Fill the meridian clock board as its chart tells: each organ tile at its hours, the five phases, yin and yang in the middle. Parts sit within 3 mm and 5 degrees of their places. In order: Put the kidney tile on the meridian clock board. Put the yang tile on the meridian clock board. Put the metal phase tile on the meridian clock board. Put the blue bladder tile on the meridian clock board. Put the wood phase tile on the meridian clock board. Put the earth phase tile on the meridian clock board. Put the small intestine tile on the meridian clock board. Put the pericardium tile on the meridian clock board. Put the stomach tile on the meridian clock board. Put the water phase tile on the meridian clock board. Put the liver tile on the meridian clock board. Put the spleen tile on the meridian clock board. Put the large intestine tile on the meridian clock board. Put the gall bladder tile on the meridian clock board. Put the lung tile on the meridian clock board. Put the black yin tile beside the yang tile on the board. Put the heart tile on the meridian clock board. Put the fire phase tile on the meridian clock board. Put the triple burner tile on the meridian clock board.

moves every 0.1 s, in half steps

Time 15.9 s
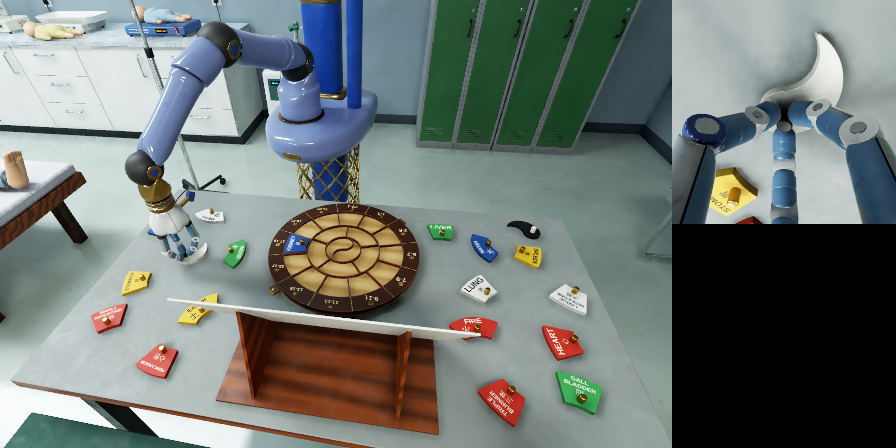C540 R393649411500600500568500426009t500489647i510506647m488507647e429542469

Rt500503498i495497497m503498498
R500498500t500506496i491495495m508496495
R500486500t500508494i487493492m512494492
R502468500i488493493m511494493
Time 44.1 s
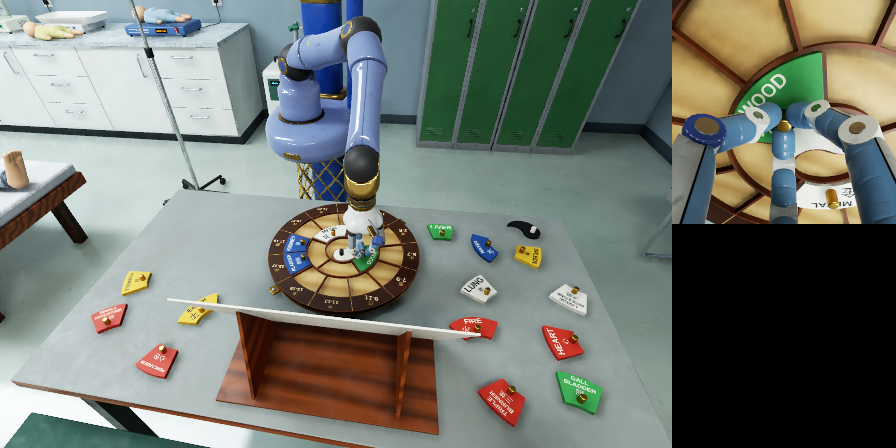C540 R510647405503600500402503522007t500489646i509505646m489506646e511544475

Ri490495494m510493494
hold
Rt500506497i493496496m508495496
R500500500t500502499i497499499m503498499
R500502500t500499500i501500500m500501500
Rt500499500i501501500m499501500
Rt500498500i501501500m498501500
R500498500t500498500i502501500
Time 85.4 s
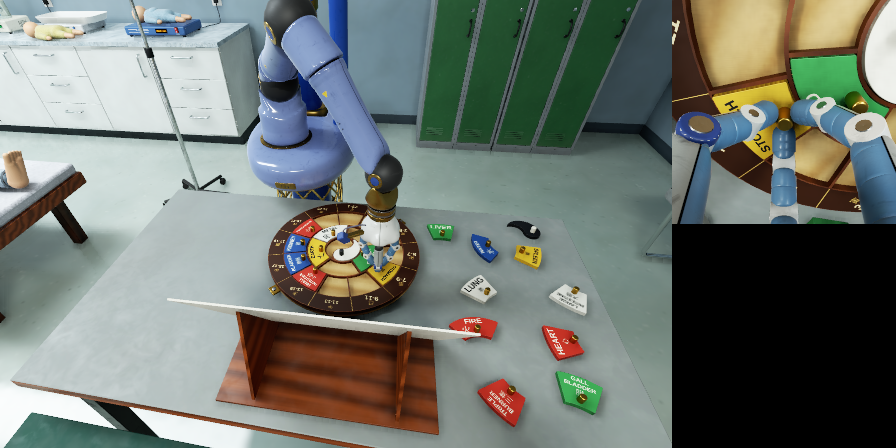C540 R518647395500600498513502599011t500486647i513507647m489506647e476525432

R500482500t500495500i505503500m494503500
R502472500t500492500i507504500m492505500
R514472503t500493500m493504500
R530478508
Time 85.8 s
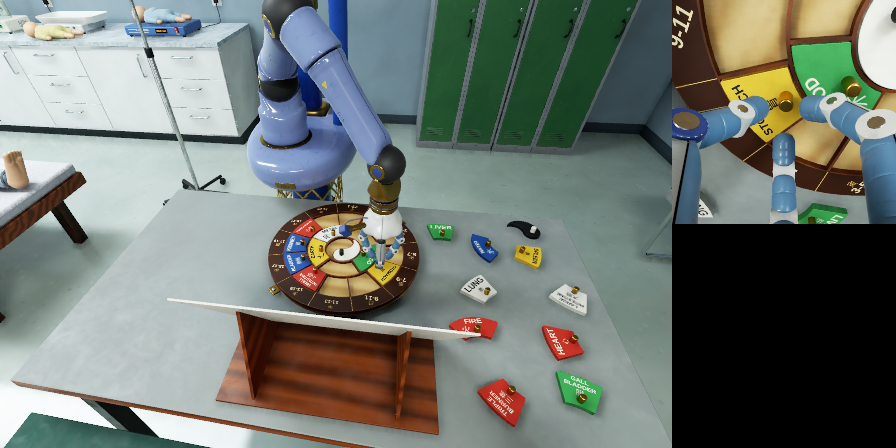C540 R520642395500600498513502599027t500478647i519511647m482510647e475523434

R555484514502500500500
R579490519m499501500e550510509
R597496524
R606498527500502500500
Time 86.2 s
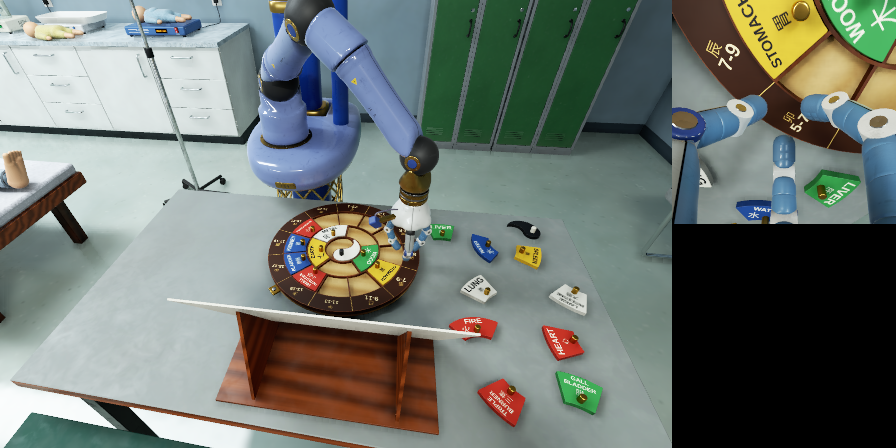C540 R538640400500600499513501599029t500477647i520511647m480511647e485525436

R608500527
R608500527
R608500529500502500500
R608500529
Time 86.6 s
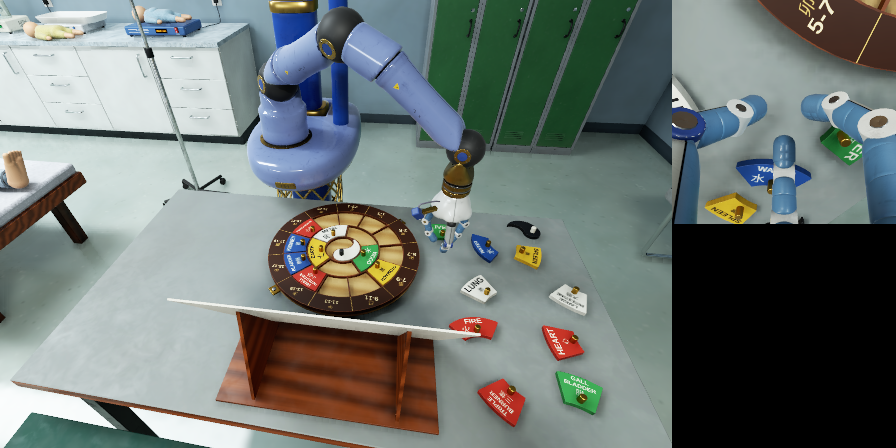C540 R561640406499600499515501599029t500477647i520511647m480512647e499533438

R610504527
R609510525500500498500
R599516524500502498500
R587518522
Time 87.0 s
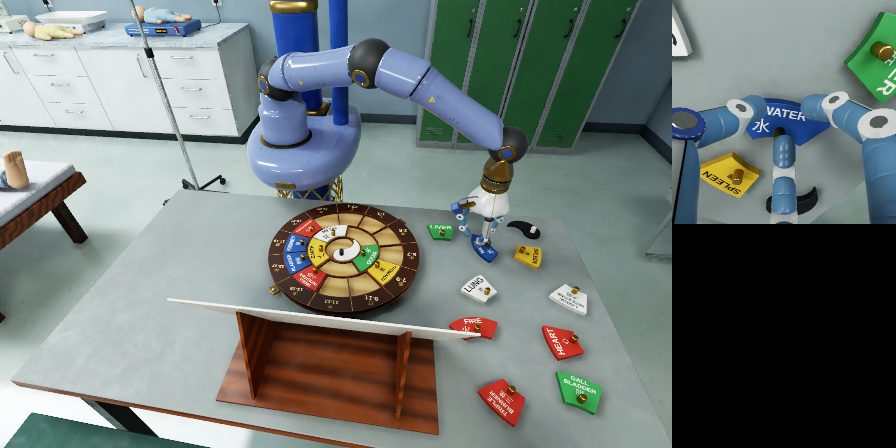C540 R584642412499600500516500599030t500477647i520511647m480512647e514548443

R565516516
R542512509
R520506503
hold
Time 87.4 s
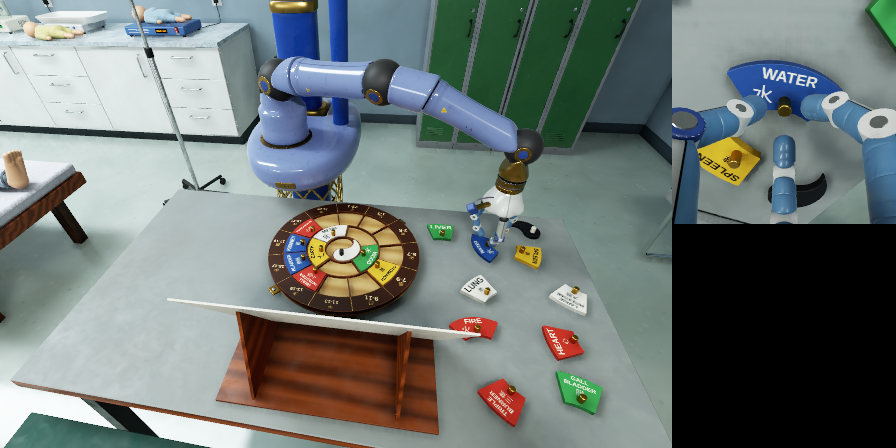C540 R592645414500600500516500599030t500477647i520511647m480512647e521559448

hold
hold
hold
R500512500t500503500i497498500m503498500
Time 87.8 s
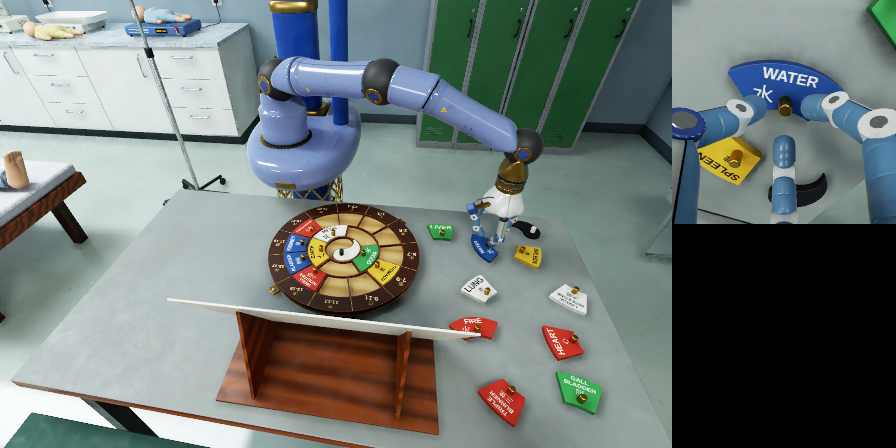C540 R592645414500600500516500599029t500477647i520511647m480512647e521559448

R500522500502500500500t500505500i495497500m505497500
R502524500t500505500i495497500
R500518500t500505500i495497500m505497500
R500510500t500505500i495497500m505497500
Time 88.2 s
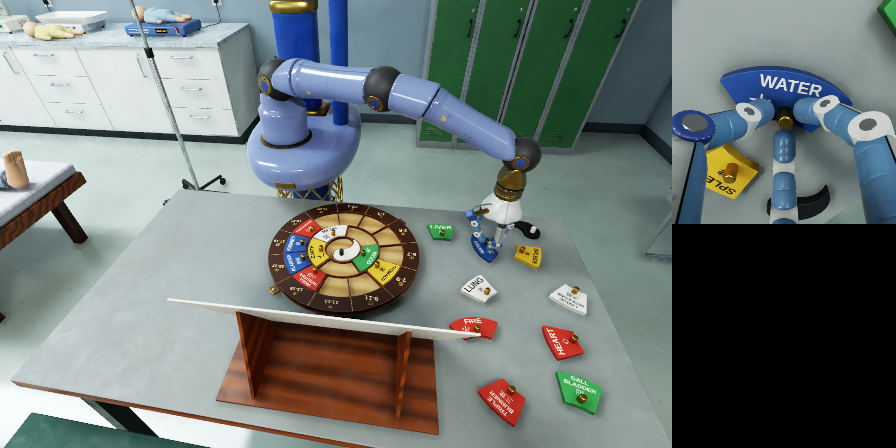C540 R592649414500600501516499599016t500484647i514508647m486508647e522563448

Rt500505500i495497500m505497500
Rt500505500i494497500m505497500
Rt500505500i494497499m505497499
Rt500501499i497498498m503498498
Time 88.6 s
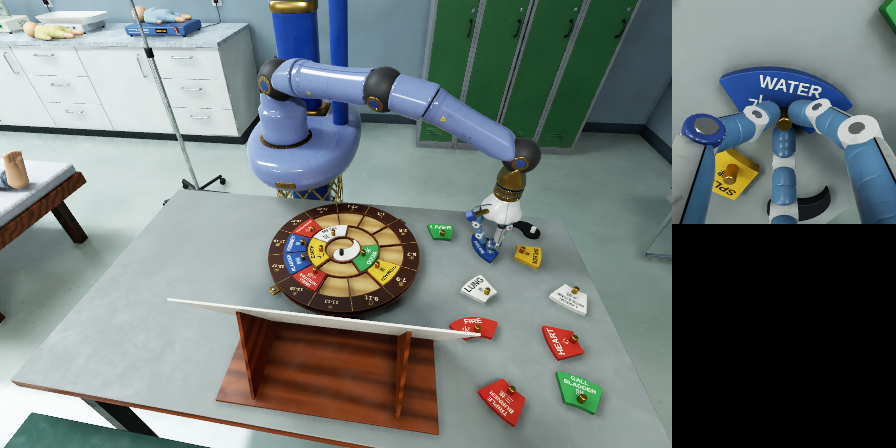C540 R592649414500600500516500599008t500488647i511506648m489506648e522563448

Rt500504497i493496495m507496495
R500498500t500507495i489494492m511494493
R500484500t500509496i488494493m512494494
R498468500500502500500m511494494
